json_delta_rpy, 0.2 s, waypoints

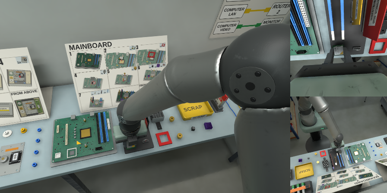R 415 204 24, 1 0 -100, 2 -100 0, 30. Base. Camera 135 258 668, 60 -20 -78, -24 -97 6

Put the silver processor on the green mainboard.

{"arm": {"position": {"x": 0.0, "y": 0.0, "z": 3.0}, "rotation": {"roll": 0.1, "pitch": 0.2, "yaw": 0.4}, "grip": 0.20}, "base": {"forward": -0.4, "left": 0.0, "turn_left": 0.0}}
